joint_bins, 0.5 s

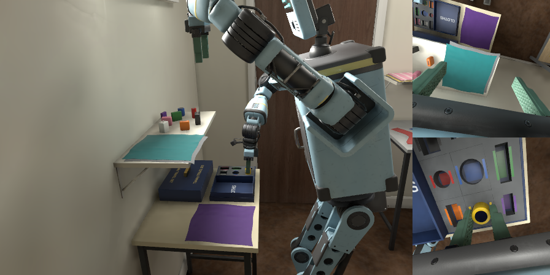R joints 87 61 -124 120 -131 53 76, 305 -306 43, 8 1 -100, 0 -100 -1, 28. L joints 144 20 -89 72 -55 115 -120, 417 115 656, 0 0 -100, 0 100 0, 110. Torso joints 500. Base. Camera 230 1091 751, 18 -92 -35, -98 -17 -8

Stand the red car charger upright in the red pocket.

129 129 129 130 129 130 127 83 128 128 128 128 128 128 128 255 128 128 128 128
